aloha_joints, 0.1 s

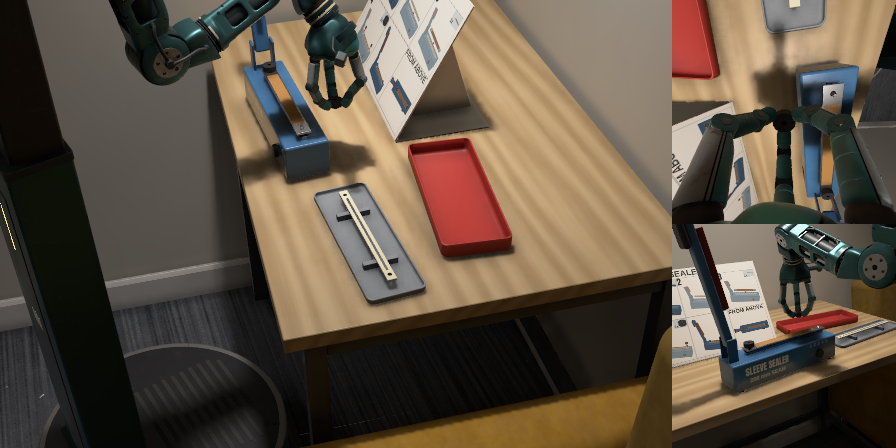R joints 1 4 109 -32 -86 -137, 431 -73 130, -2 -5 -100, -62 78 -2, 22, tips 0 -19 152, 17 10 152, -17 10 153. Torso joints 812. Base. Camera -358 -1425 1056, 39 69 -61, 85 -53 -5
[0.021, 0.067, 1.907, -0.561, -1.502, -2.383, 0.15, 0.000, -0.019, 0.152, 0.017, 0.010, 0.152, -0.017, 0.010, 0.153, 0.812, 0.000, 0.000, 0.000]

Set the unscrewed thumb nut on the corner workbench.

[0.022, 0.140, 1.734, -0.555, -1.404, -2.352, 0.05, 0.000, -0.010, 0.148, 0.003, 0.002, 0.145, -0.003, 0.001, 0.146, 0.812, 0.000, 0.000, 0.000]
